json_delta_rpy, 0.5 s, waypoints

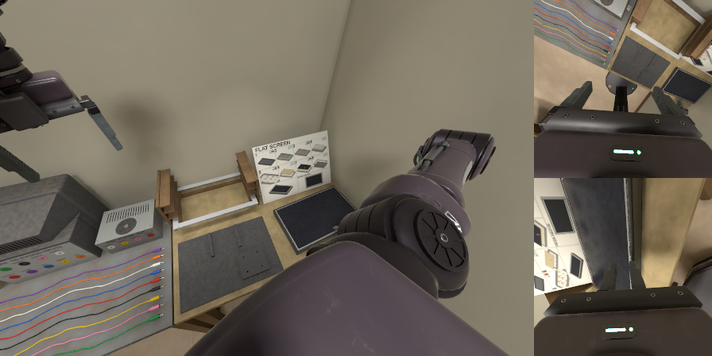R 162 -517 66, 63 -20 -75, -71 23 -66, 22. L 512 24 579, 0 0 -100, 0 -100 0, 110. Base. Head -43 47. Camera 112 -58 781, 50 -46 -73, -68 -73 0

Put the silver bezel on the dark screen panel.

{"right": {"position": {"x": 127.1, "y": 131.0, "z": 51.3}, "rotation": {"roll": 5.0, "pitch": 2.0, "yaw": 2.8}, "grip": 0.33}, "left": {"position": {"x": 0.1, "y": -0.1, "z": -0.1}}, "base": {"forward": -0.1, "left": 0.1, "turn_left": 0.0}, "head": {"pan": 0.1, "tilt": 0.0}}
